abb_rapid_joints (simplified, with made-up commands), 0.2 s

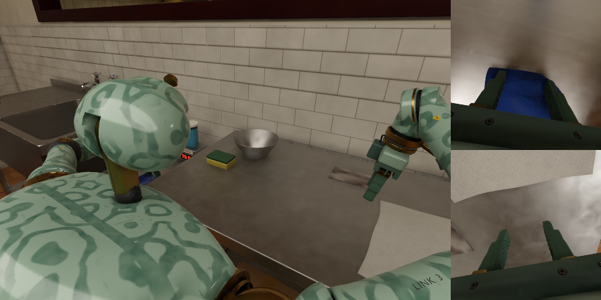R joints 125 49 -86 81 -117 129 -101, 575 -293 1022, -1 20 -98, -100 -1 1, 50. L joints 96 66 -97 64 112 -61 13, 617 556 741, 35 -1 -94, 0 -100 1, 58. Torso joints 176. Camera -32 -298 1384, 73 51 -45, 57 -82 -1
T_ROB_R: MoveAbsJ [125.2,49.3,-86.4,80.6,-116.6,129.2,-100.7], v10, fine, tool0;
T_ROB_R: g_MoveTo 50.4;
T_ROB_L: MoveAbsJ [95.7,66.3,-97.3,63.7,112.3,-61.1,12.9], v10, fine, tool0;
T_ROB_L: g_MoveTo 57.5;
Set_torso [176.3];

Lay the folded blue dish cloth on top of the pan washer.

T_ROB_R: MoveAbsJ [125.2,49.3,-86.4,80.6,-116.6,129.3,-100.7], v10, fine, tool0;
T_ROB_L: MoveAbsJ [95.7,65.8,-97.2,63.1,112.4,-61.4,12.9], v20, fine, tool0;
T_ROB_L: g_MoveTo 57.7;
